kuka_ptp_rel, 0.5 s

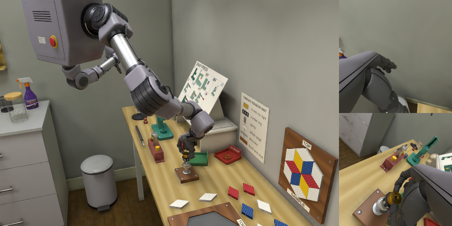R joints -35 51 104 85 -50 -77, 229 -403 103, -1 0 -100, 39 92 -1, 11, tips 15 27 108, 22 62 110, 5 44 69, -11 40 61, -27 37 55. L joints 17 5 91 -35 -87 92, 545 418 300, 38 5 -92, 2 -100 -5, 96, tips 15 12 123, 26 -105 124, 5 -106 125, -16 -106 122, -40 -102 103. Torso joints 678. Camera -637 -1060 779, 70 60 -40, 64 -77 -4

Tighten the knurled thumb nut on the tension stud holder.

R: PTP_REL {A1 -10.20, A2 -12.66, A3 5.29, A4 -53.71, A5 21.85, A6 71.63}
R: GRIP(0.0)
R: SET_middle({middle_x 0.0, middle_y 0.1, middle_z -4.2})
R: SET_ring({ring_x -0.1, ring_y 1.1, ring_z -3.9})
R: SET_little({little_x -0.1, little_y 1.2, little_z -2.6})
L: PTP_REL {A1 -0.03, A2 -0.07, A3 0.02, A4 -0.04, A5 0.00, A6 0.01}
